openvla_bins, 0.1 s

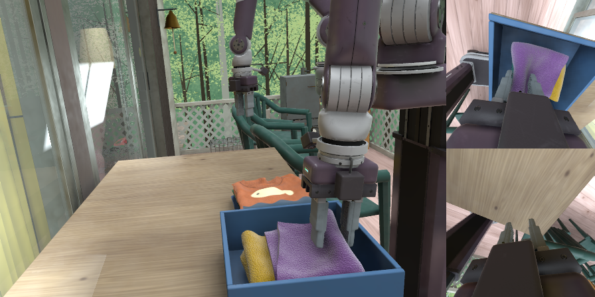R 75 -124 1178, 8 96 26, -64 -15 75, 35. L 168 135 529, -1 97 25, -100 1 -8, 36. Base. Camera 373, -8 -96 -26

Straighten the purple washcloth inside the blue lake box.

128 128 128 128 128 128 95 130 125 127 129 129 125 97 128 128 128
